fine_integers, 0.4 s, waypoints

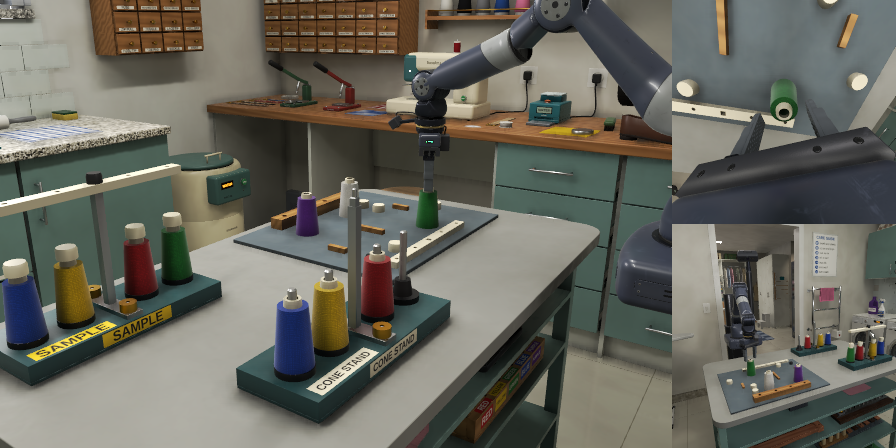R 640 -74 916, 0 -1 -100, 47 -88 1, 61. Base. Camera -32 1207 1274, 56 -77 -31, -81 -59 -1
63989,-7416,91556,30416,7579,-82,6106,0,0,0

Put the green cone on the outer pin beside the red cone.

63936,-7457,87995,30419,7578,-89,6105,0,-5,0
